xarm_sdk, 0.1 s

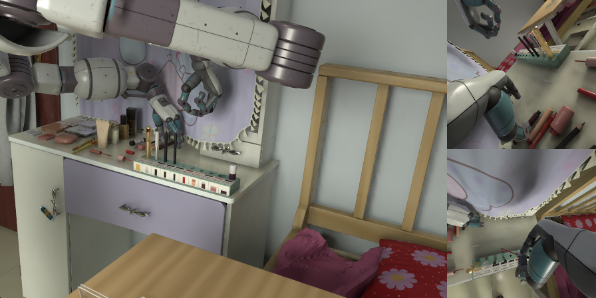R 646 -145 199, -39 29 -88, 72 -49 -48, 0, tips 24 44 133, 27 70 135, 9 56 78. L 797 34 30, 12 -16 -98, 26 96 -12, 42, tips 19 -16 150, 21 -102 151, 8 -54 93. Base. Camera -440 -879 551, 82 46 -33, 51 -86 8
right.set_servo_cartesian([645.6, -144.8, 198.9, -151.3, -0.9, 55.2])
right.set_gripper_position(0)
right.move_thumb(24.3, 43.5, 132.8)
right.move_index(27.2, 69.7, 135.1)
right.move_middle(8.7, 55.8, 78.4)
left.set_servo_cartesian([797.2, 34.2, 29.8, -172.9, 8.9, 165.9])
left.set_gripper_position(303)
left.move_thumb(19.4, -15.6, 149.8)
left.move_index(21.0, -102.2, 151.4)
left.move_middle(8.3, -54.5, 92.9)
base.move(0.0, 0.0, 0.0)

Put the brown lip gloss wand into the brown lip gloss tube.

right.set_servo_cartesian([645.7, -144.8, 198.8, -151.3, -0.9, 55.2])
right.move_thumb(26.5, 51.5, 129.5)
right.move_index(28.5, 62.9, 131.2)
right.move_middle(8.7, 55.5, 78.1)
left.set_servo_cartesian([793.4, 31.0, 28.8, -172.9, 8.9, 165.9])
left.set_gripper_position(310)
left.move_thumb(19.9, -14.5, 149.8)
left.move_index(21.2, -102.2, 150.6)
left.move_middle(8.8, -53.8, 92.8)
base.move(0.1, 0.0, 0.0)
